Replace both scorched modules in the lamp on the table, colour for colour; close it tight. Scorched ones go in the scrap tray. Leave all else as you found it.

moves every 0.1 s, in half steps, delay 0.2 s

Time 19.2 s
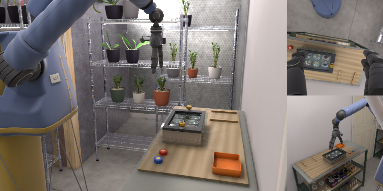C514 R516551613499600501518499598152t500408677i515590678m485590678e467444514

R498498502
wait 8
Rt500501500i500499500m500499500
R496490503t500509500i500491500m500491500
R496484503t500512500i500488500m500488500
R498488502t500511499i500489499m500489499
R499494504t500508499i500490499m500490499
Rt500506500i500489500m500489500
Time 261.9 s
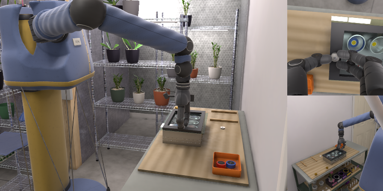C514 R542608540500600500527500596010t500481659i515514659m485514660e453482491

Rt500498500i500503500m500502500
Rt500496500i500504500m500504500
Rt500494500i500508500m500507500
Rt500492500i500511500m500511500
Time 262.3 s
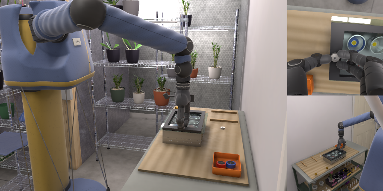C514 R542608540500600500527500596017t500478659i515517660m485517660e453482491

hold
Rt500497499
hold
hold
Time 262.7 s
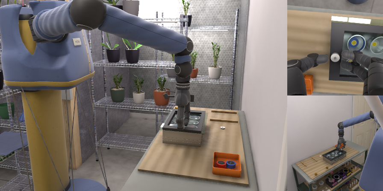C514 R542608540500600500527500596032t500471659i515526660m485526660e453482491

hold
R498494502
R499480504t500501501e503490503
R504464509
R529460526
R553466543
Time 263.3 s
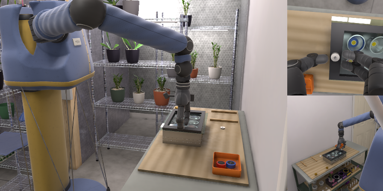C514 R543605540500600500527500596033t500472659i515527660m485527660e453480492

R573480559
R583494567e581502568
R585500569e582506574
R585500569e579510577
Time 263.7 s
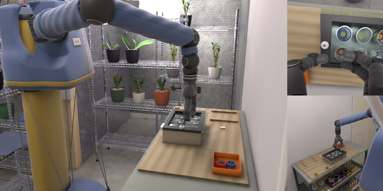C514 R555601550499600500527500596032t500472659i515527660m485527660e467478503

R583500567e578512583
R581502568
R583502567
R585502569
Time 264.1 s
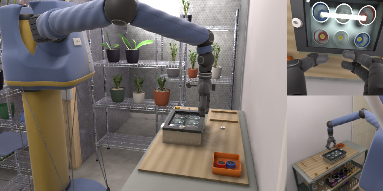C514 R574602564499600500527500596032t500472659i515527660m485527660e484480521

R583504569
R579510566
R563536553e552538593
R543564535e539550573
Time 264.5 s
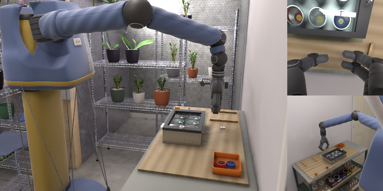C514 R593603579499600501527500596032t500472659i515527660m485527660e498484543

R520564516
R503550503
R496526499
hold
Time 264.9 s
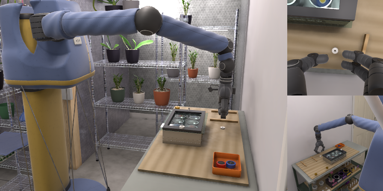C514 R601616586499600500527500596032t500472659i515527660m485527660e503493553

hold
hold
hold
R498498500
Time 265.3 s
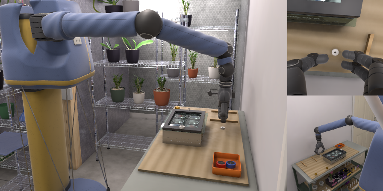C514 R601618586500600500527500596032t500472659i515527660m485527660e503494552

hold
hold
hold
R498514502
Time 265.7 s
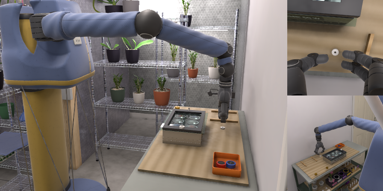C514 R601618585500600500527500596032t500472659i515527660m485527660e503494552

R499530504
R499536504
R500530500
R498526500
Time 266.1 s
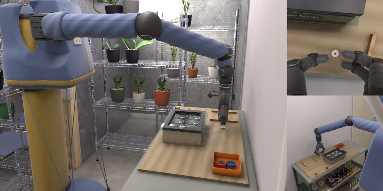C514 R601623586500600500527500596032t500472659i515527660m485527660e504497553

R498520502
R497510503
R497502503
hold
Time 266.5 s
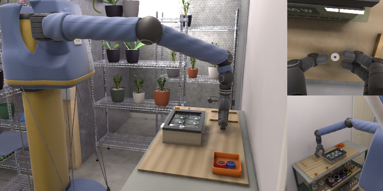C514 R602629585500600500527500596032t500472659i515527660m485527660e504501554

hold
Rt500504500i500496501m500496500
Rt500505500m500495500
Ri500495500m500495500
Rt500503500i500495500m500495500
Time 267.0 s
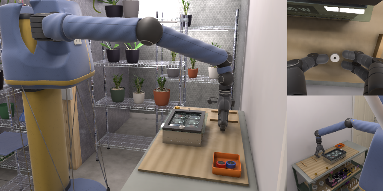C514 R601629586500600500527500596028t500474659i515525660m485525660e504501554

Rt500503500i500495500m500495500
Ri500495500m500495500
Rt500503500i500495500m500495500
Rt500504500i500495500m500495500
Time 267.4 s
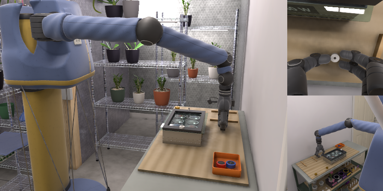C514 R601629586500600500527500596018t500478659i515519660m485519660e504501554

Rt500504500i500495500m500495500
Rt500500499i500499500m500499500
Rt500501498i500498498m500499499
Rt500503497i500497497m500497497
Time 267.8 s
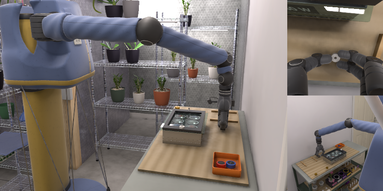C514 R601629586500600500527500596011t500481660i515515661m485515661e504501554

R498494502t500504498i500496498
R498480502m500497498
R496464501t500505498m500496498
R496440501i500496498m500496499
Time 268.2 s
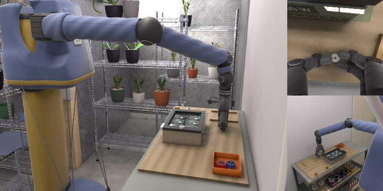C514 R602628586500600500527500596011t500481658i515514660m485514659e504500554

R497418503
R489404507e496444491
R476408514e491444486
R450434522e483462469
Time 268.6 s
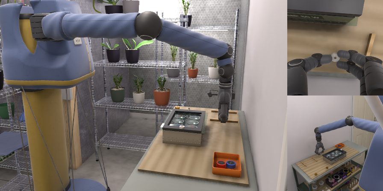C514 R601614585500600500527500596010t500481658i515514660m485514660e502490550

R421468532e475478454
R408484537e473474453
R404498540e478472466
R409504541e481482471
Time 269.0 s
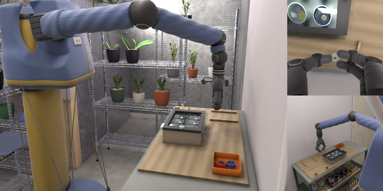C514 R586602592501600500527500596010t500481658i515514660m485514660e496480539

R414504538
R431502530
R453500521
R476500514
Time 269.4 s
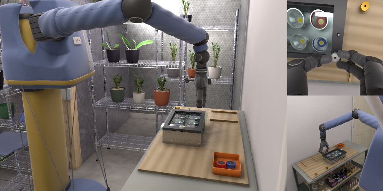C514 R569603599501600500527500596010t500481658i515514660m485514660e491477532

hold
hold
hold
R485498505
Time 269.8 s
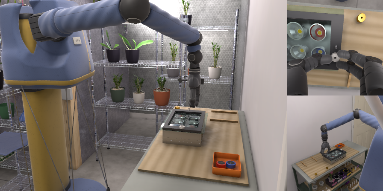C514 R565603600500600500527500596010t500481658i515514660m485514660e491478531

R476498510
R474498510
R477500509
R485504507
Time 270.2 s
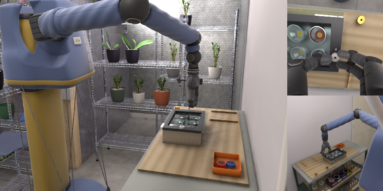C514 R562603601500600500527500596010t500481658i515514660m485514660e490478529

R493506506
R497508503
R498508502
hold
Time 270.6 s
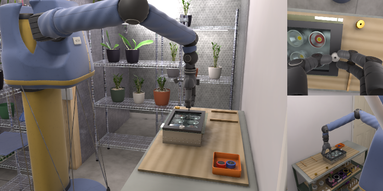C514 R560605602500600500527500596010t500481658i515514660m485514660e490479529

hold
R497496503498500498500t500504499m500495498
hold
hold
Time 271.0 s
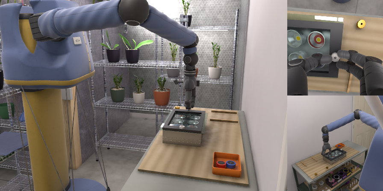C514 R559606602500600500527500596010t500481659i515514660m485514660e490479529

R500504502e503502503
R498510502
R498510502
R498508500
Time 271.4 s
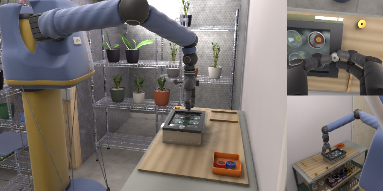C514 R559607602500600499527500596010t500481659i515514660m485513660e490479530

hold
hold
Rt500502499i500498499m500498499
Rt500500499i500499500m500499500
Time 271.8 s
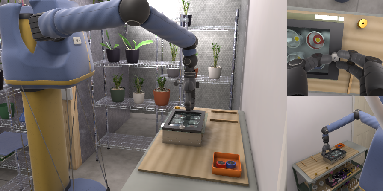C514 R559608602500600499527501596010t500481659i515514660m485513660e490480530

Rt500498500i500502500m500502500
R498500502t500497500i500503500m500503500
Rt500496501i500505500m500505500
Rt500491500i500510500m500511500
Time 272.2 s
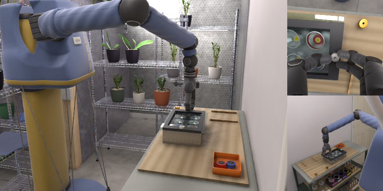C514 R559609602500600499527501596013t500479659i515515660m485515660e490480530

Rt500489501i500513500m500514500
Rt500492500
Rt500497500i500506500
Rt500500499
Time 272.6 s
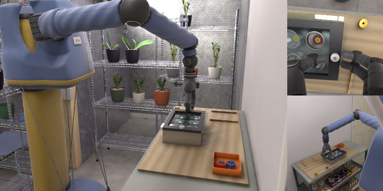C514 R559609602500600499527500596038t500468659i515528660m485529660e490480530

hold
hold
R497488503500498500500
R497470505500494500500
R495460524500480500500
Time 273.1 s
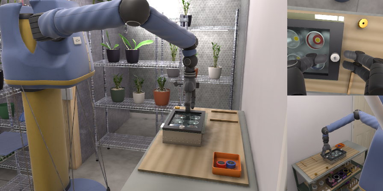C514 R559608602500600500526500597039t500469658i515530660m485530660e490480530

R493464559500462500500
R491474588500446500500e529472555
R489488605500434500500e537476572
R486500612498426500500e541488581
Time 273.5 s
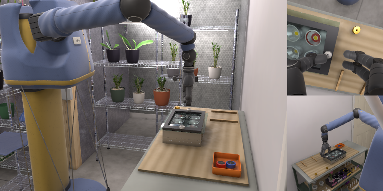C514 R558601616501600500493500600039t500469658i515530660m485530660e493474536

R487502614500422500500e539490583
R488502611500422500500e535488584
R486504612500422500500e532486589
R486504612500424502500
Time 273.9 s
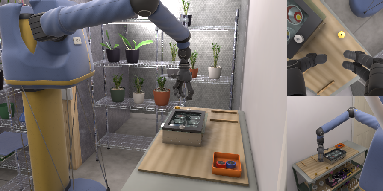C514 R555602641501600500438501579039t500469658i515530660m485530660e502470555

R487502614500426502500
R488516603500436500500
R491542586500448498500e522518579
R493556559502466500500e519534555
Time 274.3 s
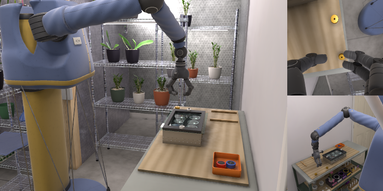C514 R553604662500600500409500541039t500469658i515530660m485530660e508468576

R496552528502486500500e512538526
R497538505
R498516498
R498500500
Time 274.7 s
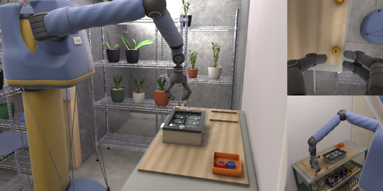C514 R552615669500600500403500526039t500469658i515530660m485530660e511474584

hold
hold
R497518505
R497538505
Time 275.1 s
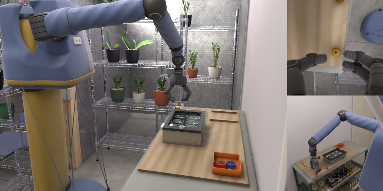C514 R552616669500600500404500526039t500469658i515530660m485530660e511474584

R497546505
R499540504
R497534503
R497526503
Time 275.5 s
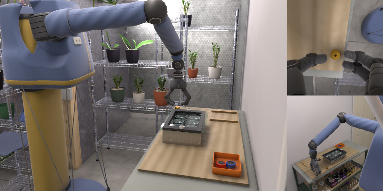C514 R552625670500600500404500527039t500469658i515530660m485530660e512481585

R498514502
hold
hold
hold
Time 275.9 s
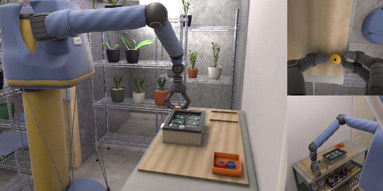C514 R552629670500600500404500527039t500469658i515530660m485530660e512484586

Rt500509500i500491500m500491500
Rt500513500i500488500m500488500
Ri500488500m500488500
Rt500497500i500495500m500494500
Ri500499499m500499499
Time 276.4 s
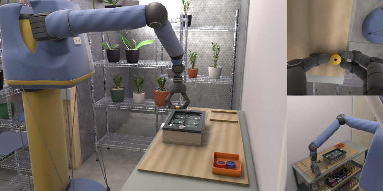C514 R552629670500600500404500527019t500479659i515521661m485520661e512484586

Rt500500498i500498498m500498498
Rt500506497i500495497m500495497
Rt500508496i500493497m500494497
R498488500
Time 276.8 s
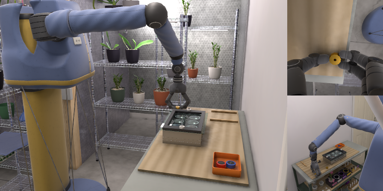C514 R552629670500600500404500527019t500476658i515518659m485518659e512484586

R498472500t500508497i500492497m500492497e498482502
R498450500i500493498e496464501
R498424502i500493498
R499406496500492500500
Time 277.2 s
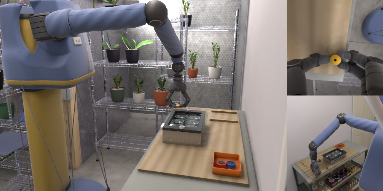C514 R552623670500600500404500527017t500477658i515516659m485516659e512479585

R499400486498478502500i500493497
R499418461498458502500
R501454432498432502500e477436460
R503478411500416502500e475446454
